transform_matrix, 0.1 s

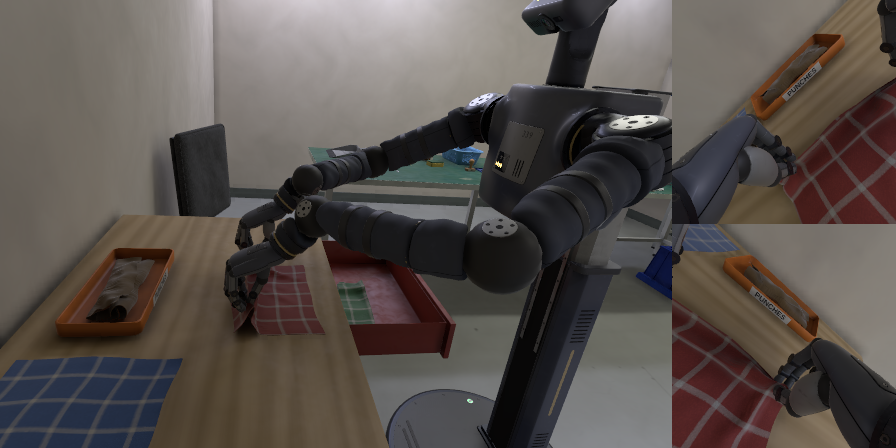R 659 -121 846, 9 0 -100, 99 6 9, 0, tips 16 40 122, 21 55 125, 4 55 125, -12 51 122, -28 53 109. L 670 91 855, 9 -1 -100, -98 16 -9, 0, tips 16 -38 126, 22 -50 126, 4 -49 126, -12 -47 121, -28 -49 109. Base. Camera 650 769 1279, -19 -91 -36, -98 17 9
right matrix: -0.055 0.995 0.088 0.659 0.998 0.055 0.003 -0.121 -0.002 0.088 -0.996 0.846; gripper: 0.000; thumb: 0.016 0.040 0.122; index: 0.021 0.055 0.125; middle: 0.004 0.055 0.125; ring: -0.012 0.051 0.122; little: -0.028 0.053 0.109
left matrix: -0.156 -0.984 0.088 0.670 -0.988 0.156 -0.010 0.091 -0.004 -0.088 -0.996 0.855; gripper: 0.000; thumb: 0.016 -0.038 0.126; index: 0.022 -0.050 0.126; middle: 0.004 -0.049 0.126; ring: -0.012 -0.047 0.121; little: -0.028 -0.049 0.109
base: 0.000 0.000 0.000

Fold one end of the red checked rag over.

right matrix: -0.064 0.989 0.132 0.651 0.998 0.064 0.006 -0.121 -0.002 0.132 -0.991 0.853; thumb: 0.016 0.048 0.119; index: 0.021 0.049 0.123; middle: 0.004 0.053 0.123; ring: -0.013 0.051 0.122
left matrix: -0.156 -0.979 0.129 0.659 -0.988 0.154 -0.024 0.091 0.004 -0.132 -0.991 0.865; thumb: 0.016 -0.057 0.119; index: 0.020 -0.040 0.122; middle: 0.005 -0.045 0.124; little: -0.028 -0.050 0.109
